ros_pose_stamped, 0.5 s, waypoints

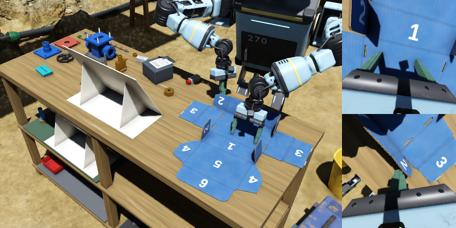R 413 -102 51, 25 17 -95, 79 -60 10, 0. L 595 61 17, 25 -3 -97, -12 -99 0, 89. Base. Camera 1609 232 924, -69 -34 -63, -45 89 1
right_pose: {position: {x: 0.4134, y: -0.1020, z: 0.0515}, orientation: {x: -0.883, y: -0.444, z: -0.151, w: 0.021}}
right_gripper: {position: 0.0000}
left_pose: {position: {x: 0.5946, y: 0.0610, z: 0.0168}, orientation: {x: 0.990, y: -0.059, z: 0.128, w: 0.007}}
left_gripper: {position: 0.0893}
base: {forward: 0.0000, left: 0.0000, turn_left: 0.000}

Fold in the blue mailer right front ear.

right_pose: {position: {x: 0.4575, y: -0.1160, z: 0.0496}, orientation: {x: -0.852, y: -0.507, z: -0.127, w: 0.031}}
left_pose: {position: {x: 0.5926, y: 0.0612, z: 0.0043}, orientation: {x: 0.991, y: -0.061, z: 0.121, w: 0.002}}
left_gripper: {position: 0.0902}
